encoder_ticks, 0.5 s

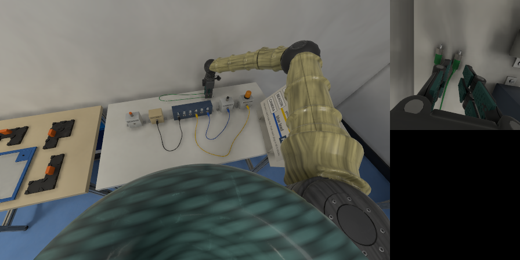R joints 92 36 56 72 -78 -59 -49, 890 -307 39, 2 0 -100, -99 14 -2, 28. Torso joints 823. Base. Head -14 57. Camera 120 -17 798, 53 -13 -84, -24 -97 0
3095,2454,2687,2868,1162,1381,1485,28,823,0,0,2048,1892,2695

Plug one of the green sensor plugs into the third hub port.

3072,2436,2687,2826,1184,1378,1459,28,823,0,0,2048,1892,2695
